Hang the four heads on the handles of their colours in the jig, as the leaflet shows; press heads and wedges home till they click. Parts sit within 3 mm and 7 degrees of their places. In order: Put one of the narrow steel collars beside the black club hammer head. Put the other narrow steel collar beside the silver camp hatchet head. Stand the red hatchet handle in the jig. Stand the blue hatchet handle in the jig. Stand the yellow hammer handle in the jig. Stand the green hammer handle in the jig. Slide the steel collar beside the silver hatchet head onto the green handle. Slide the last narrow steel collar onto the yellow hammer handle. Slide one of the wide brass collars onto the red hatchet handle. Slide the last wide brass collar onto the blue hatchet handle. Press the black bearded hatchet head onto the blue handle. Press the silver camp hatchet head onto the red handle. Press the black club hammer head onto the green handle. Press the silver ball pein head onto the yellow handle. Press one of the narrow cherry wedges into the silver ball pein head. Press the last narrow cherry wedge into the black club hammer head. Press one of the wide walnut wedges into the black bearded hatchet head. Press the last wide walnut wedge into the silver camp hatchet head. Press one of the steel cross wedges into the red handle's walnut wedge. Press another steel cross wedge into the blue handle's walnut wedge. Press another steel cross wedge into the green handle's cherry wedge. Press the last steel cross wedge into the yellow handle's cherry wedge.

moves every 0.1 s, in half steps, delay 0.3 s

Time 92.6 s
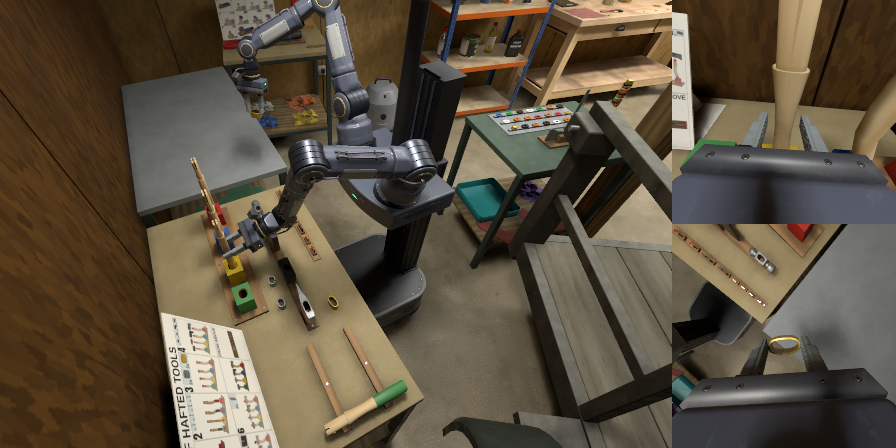C547 R414667555495599484405500532047e487576576 L400713417414527457455499589046e478626421

L517494507
L535488514
L555482523
L566484521502500498500
L580490494505500491500
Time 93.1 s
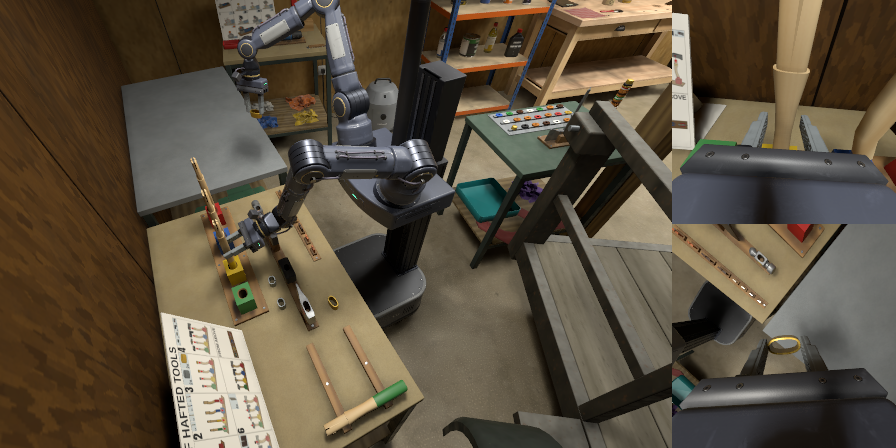C547 R414667555495599484405500532047e487576576 L403712418414527457455499589046e479624422

L587500465509500482500
L585510437512498478500
L576516422514500475500e558458435
L573520415514500473500e564462434
L574520412513500471500
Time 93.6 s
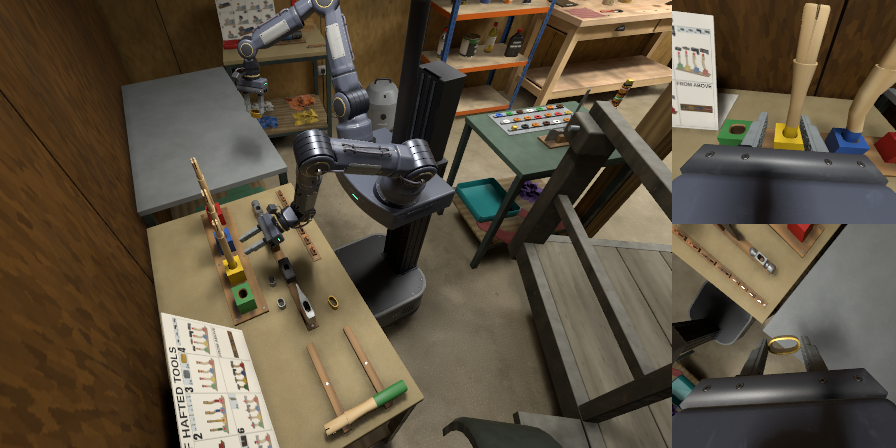C547 R414667555495599484405500532047e487576576 L422710416417537459455499589046e486614415

L575520414514500473500
L573518419514500473500
L573518417514500473500
L573516417514500473500
L575518416514500473500
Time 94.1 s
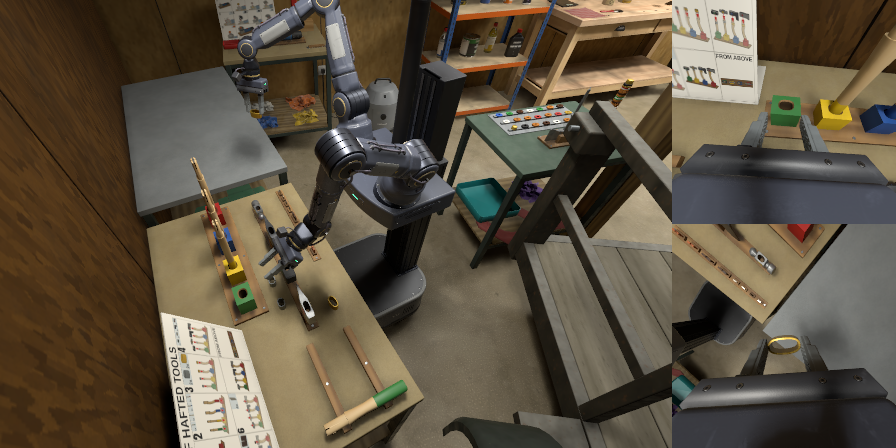C547 R414667555495599484405500532047e487576576 L441716393429561465455499589046e503604399

L573516419514500473500
L573516419514500473500
L573516419514500473500
L574518420514500473500
L577516418514500473500
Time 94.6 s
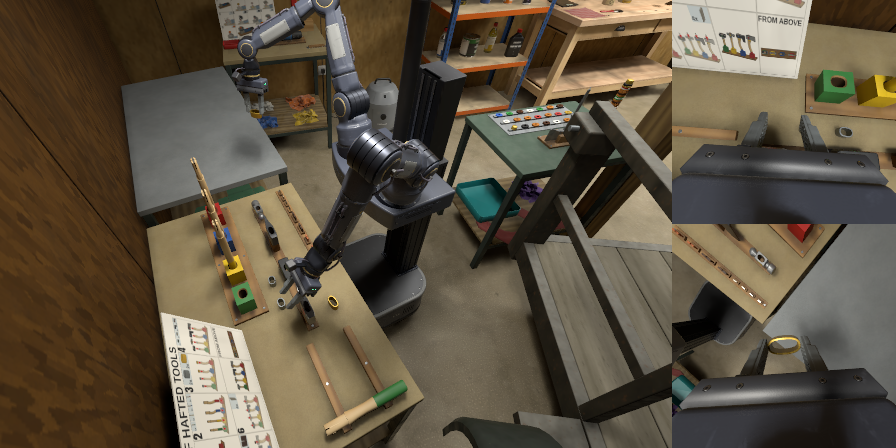C547 R414667555495599484405500532047e487576576 L458720373444579473455499589046e517601391

L576516420514500473500
L574514420514500473500
L575516418514500473500
L576514420514500473500
L576514420514500473500
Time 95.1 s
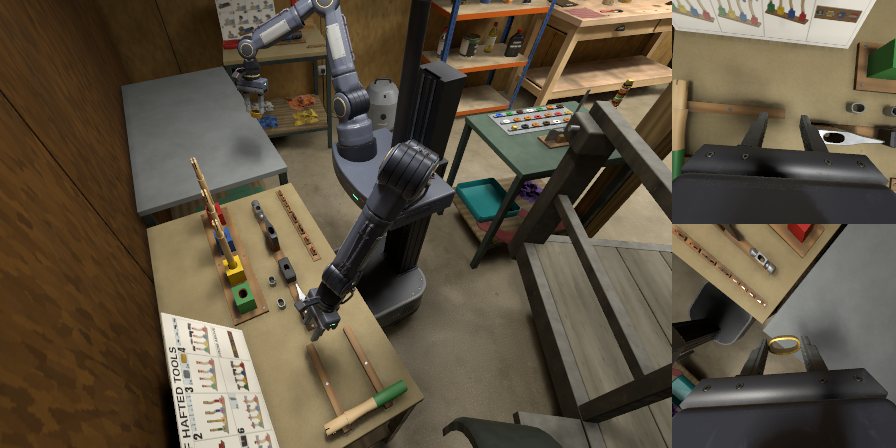C547 R414667555495599484405500532047e487576576 L479725348468594484455500589046e533605381

L574514420514500473500
L574514422512500474500
L572512423512500474500
L566510432510500476500
L555508442509500480500
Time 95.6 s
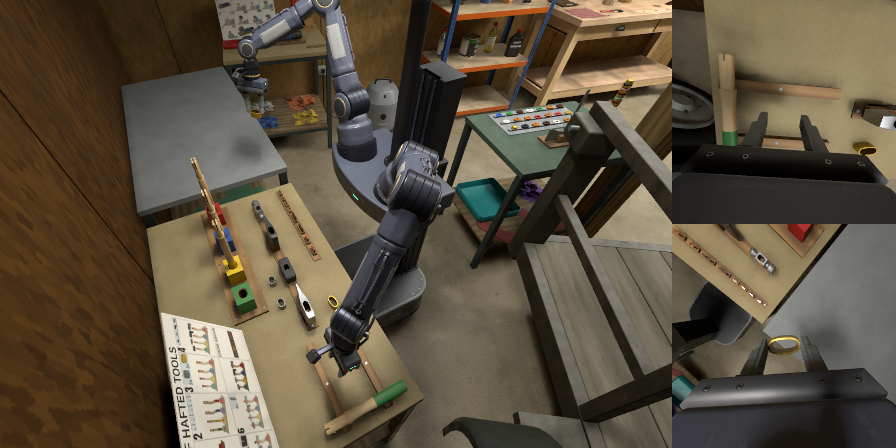C547 R414667555495599484405500532047e487576576 L499729326492600497455499589046e535618374

L545506454508500485500
L533504466504500489500
L517502483501500494500
L505498495
hold
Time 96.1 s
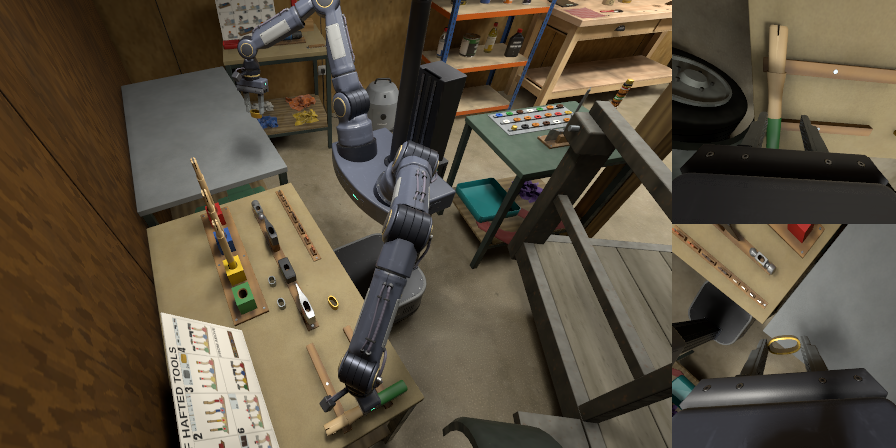C547 R414667555495599484405500532047e487576576 L513732310511599506455499589046e533636369

L500498502500500500500
hold
hold
hold
hold
hold
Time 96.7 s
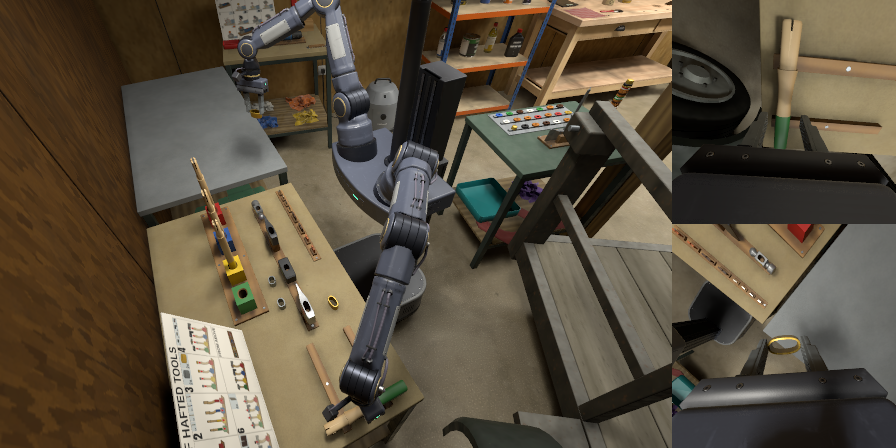C547 R414667555495599484405500532047e487576576 L514732308512599506455500589046e533637369

L501498504
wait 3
L500512502500500500497
L500526502
L500538502
L500542500
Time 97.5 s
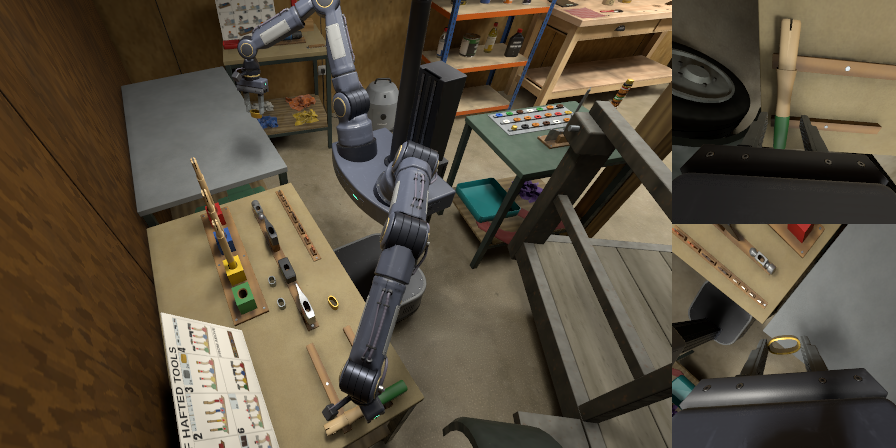C547 R414667555495599484405500532047e487576576 L514733309512599506455500589046e533638369

L500542502
L502536502
L502532502
L500532502
L500530502
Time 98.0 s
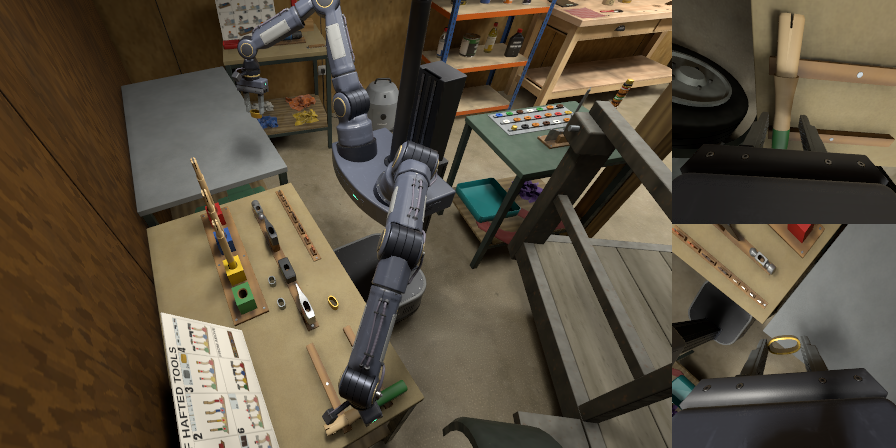C547 R414667555495599484405500532047e487576576 L514744309512599507455500589043e532647368

L502524502
L502512502
hold
hold
L500498502498500500460
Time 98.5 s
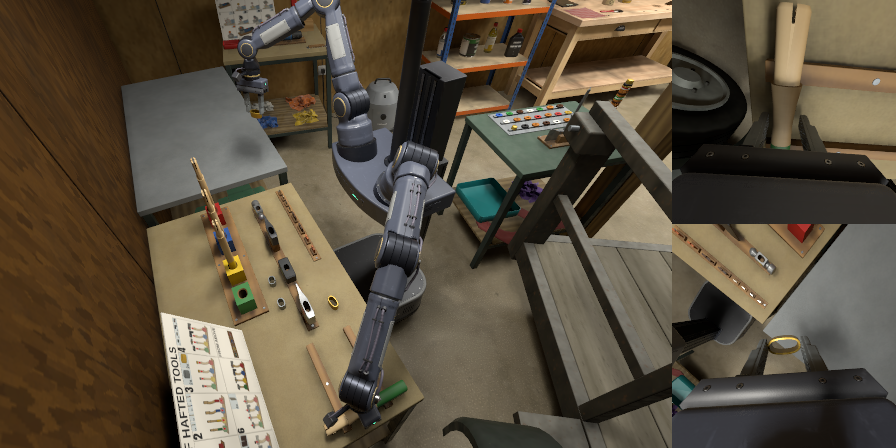C547 R414667555495599484405500532047e487576576 L514751309513599507455500589043e531654369

L500498502500500500460
L500496500500500500460
L502498502
L502498502500500500469
hold
